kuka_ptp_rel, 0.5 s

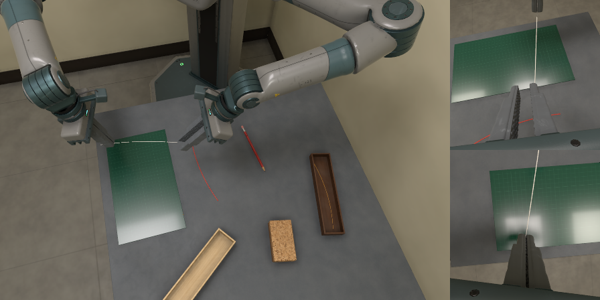R joints 95 -8 -97 54 -70 82 -67, 652 173 894, -13 16 -98, 80 59 -1, 1. L joints -32 105 21 126 95 -37 -2, 537 352 912, 44 -42 -80, -69 -73 0, 17. Torso joints 611. Camera 820 639 1700, -38 -21 -90, -56 82 4

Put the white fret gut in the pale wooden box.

R: PTP_REL {A1 0.04, A2 0.01, A3 0.00, A4 0.15, A5 -0.01, A6 -0.03, A7 0.12}
R: GRIP(2.9)
L: PTP_REL {A1 -6.54, A2 3.18, A3 4.72, A4 -1.85, A5 8.80, A6 4.77, A7 -11.35}
